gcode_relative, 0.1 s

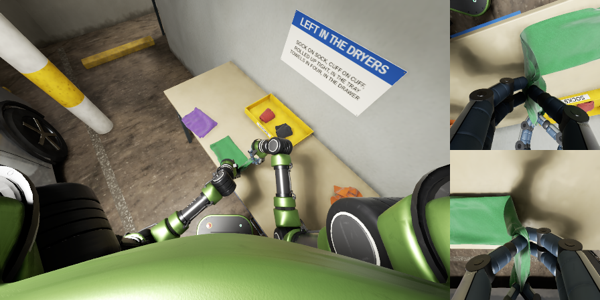R 444 -156 983, -6 8 -100, -76 -65 -1, 0, tips 0 -6 145, 12 5 146, -12 6 147. L 384 -60 983, 24 -37 -90, 96 25 15, 0, tips 0 12 146, 12 -5 147, -12 -4 147. Base. Head 0 63. Camera 95 0 1784, 45 0 -89, 0 -100 0

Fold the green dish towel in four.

T1 G91 G1 X-1.2 Y-0.8 Z0.4
T2 G91 G1 X-1.2 Y-0.8 Z0.4
M100 (base) 3.4 2.2 0.0
